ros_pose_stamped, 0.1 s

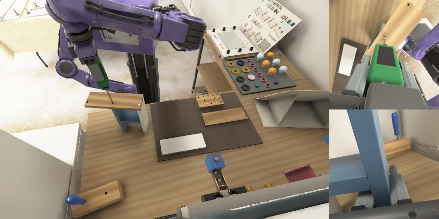R 450 67 85, 99 13 1, 13 -99 0, 20. L 455 67 427, 2 -1 -100, -85 -53 -1, 46. Base. Camera 808 385 799, -54 -13 -83, -21 98 -2
right_pose: {position: {x: 0.4499, y: 0.0666, z: 0.0848}, orientation: {x: -0.704, y: -0.046, z: -0.707, w: 0.046}}
right_gripper: {position: 0.0203}
left_pose: {position: {x: 0.4551, y: 0.0672, z: 0.4266}, orientation: {x: -0.874, y: 0.486, z: -0.009, w: 0.001}}
left_gripper: {position: 0.0462}
base: {forward: 0.0000, left: 0.0000, turn_left: 0.000}

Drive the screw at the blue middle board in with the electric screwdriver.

right_pose: {position: {x: 0.4498, y: 0.0672, z: 0.0847}, orientation: {x: -0.704, y: -0.048, z: -0.707, w: 0.049}}
right_gripper: {position: 0.0000}
left_pose: {position: {x: 0.4560, y: 0.0666, z: 0.4151}, orientation: {x: -0.872, y: 0.489, z: -0.004, w: -0.002}}
left_gripper: {position: 0.0362}
